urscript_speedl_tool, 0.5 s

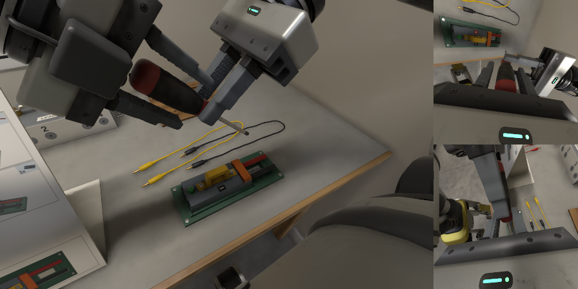R -15 136 191, -63 71 -32, -45 0 89, 26. L -35 119 180, 63 71 32, 63 -71 32, 50. Base. Head -30 47. Camera 374, 0 73 68, 100 0 0

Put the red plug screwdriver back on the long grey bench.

speedl(in_tool([-0.004, 0.004, -0.004, 0.00, -0.01, 0.00]), a=5) # right
rq_move(217) # right
speedl(in_tool([-0.001, -0.001, -0.123, 0.00, 0.00, 0.00]), a=5) # left
rq_move(139) # left
set_base([0.000, 0.000, 0.000])
set_head([0.00, 0.00])
